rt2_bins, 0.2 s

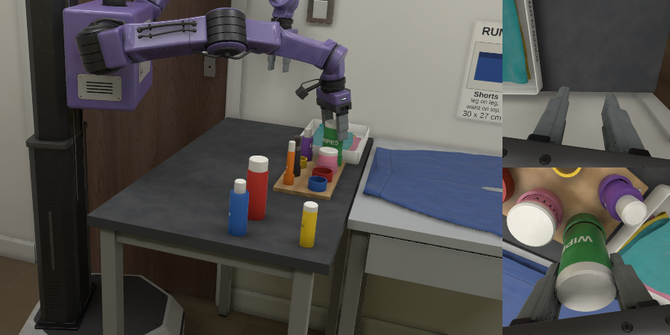R 660 -86 102, 19 9 -98, -42 91 0, 55. L 518 244 212, 0 0 -100, -88 47 0, 40. Base. Camera 367 -1539 517, 5 94 -34, 100 -2 7

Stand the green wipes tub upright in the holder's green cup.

0 128 128 125 128 128 128 112 128 128 128 128 128 128 146 128 128 128
